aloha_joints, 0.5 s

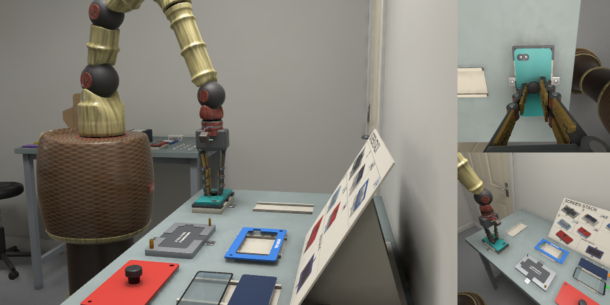R joints 25 13 42 100 0 24 -111, 459 -202 54, 1 0 -100, -100 7 -1, 25. Torso joints 307. Camera 700 -1575 389, -14 98 -16, 99 14 -2
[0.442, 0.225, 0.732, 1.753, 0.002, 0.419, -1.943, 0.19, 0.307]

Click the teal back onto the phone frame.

[0.443, 0.256, 0.741, 1.740, 0.002, 0.393, -1.943, 0.14, 0.310]
